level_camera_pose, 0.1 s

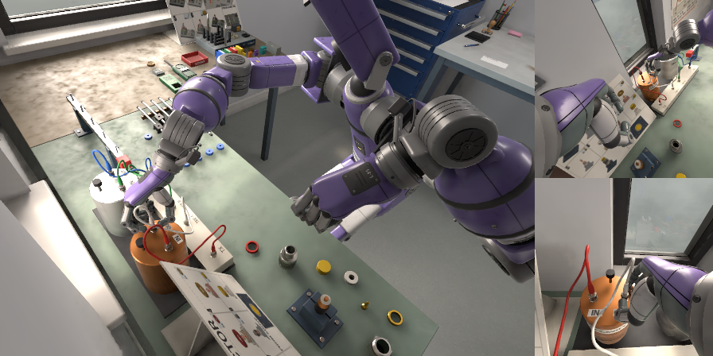R -184 568 357, 19 88 -43, -91 -1 -42, 10, tips 17 29 107, 17 65 108, 6 43 74, -10 40 66. L 128 388 289, -5 99 13, 95 0 32, 13, tips 17 -27 106, 18 -66 108, 7 -43 74, -10 -40 66. Base. Camera 720, 8 73 68, 99 -11 0
R454642339519588457409499458010t500500500i500500500m500500500r500500500 L532597322495599513595500532013t500500500i500500500m500500500r500500500 B500500500

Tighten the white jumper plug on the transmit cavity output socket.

R454642339520588458411499455010i500499500 L532597322495599513595500532012r500500499
